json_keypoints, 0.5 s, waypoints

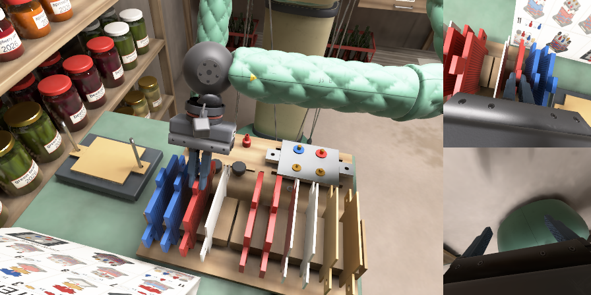R 267 -296 198, -36 34 -87, -87 -46 18, 110. L 831 -7 985, 47 6 -88, 12 -99 0, 8. Base. Camera 1115 158 1441, -62 -25 -74, -37 93 -1
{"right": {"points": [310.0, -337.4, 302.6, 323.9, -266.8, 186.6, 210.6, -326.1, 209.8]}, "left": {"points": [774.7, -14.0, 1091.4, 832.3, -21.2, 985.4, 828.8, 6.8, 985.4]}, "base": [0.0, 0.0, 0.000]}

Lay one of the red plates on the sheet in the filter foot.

{"right": {"points": [310.0, -337.5, 302.5, 323.9, -266.9, 186.5, 210.6, -326.2, 209.8]}, "left": {"points": [751.2, -25.6, 1233.2, 821.9, -38.6, 1136.5, 825.5, -18.7, 1138.6]}, "base": [0.0, 0.1, 0.000]}
